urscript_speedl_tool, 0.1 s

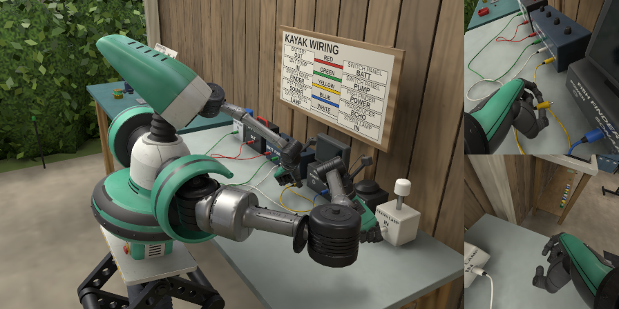R 364 684 948, 25 91 35, 46 20 -86, 13, tips 17 27 106, 18 67 108, 6 43 74, -10 40 66, -21 39 59. L 234 765 1358, 40 92 1, 46 -19 -87, 2, tips 17 -34 106, 21 -57 107, 7 -46 62, -10 -43 56, -22 -43 50. Base. Camera 805, 0 42 91, 100 1 0

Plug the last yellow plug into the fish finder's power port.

speedl(in_tool([0.000, 0.000, 0.000, 0.00, 0.00, 0.00]), a=5) # right
rq_move(220) # right
set_thumb([0.000, 0.000, 0.000]) # right
set_index([0.000, 0.000, 0.000]) # right
set_middle([0.000, 0.000, 0.000]) # right
set_ring([0.000, 0.000, 0.000]) # right
set_little([0.000, 0.000, 0.000]) # right
speedl(in_tool([0.040, -0.008, 0.035, 0.06, 0.03, -0.16]), a=5) # left
rq_move(255) # left
set_thumb([0.000, 0.000, 0.000]) # left
set_index([0.000, 0.000, 0.000]) # left
set_middle([0.000, 0.000, 0.000]) # left
set_ring([0.000, 0.000, 0.000]) # left
set_little([0.000, 0.000, 0.000]) # left
set_base([0.000, 0.000, 0.00])
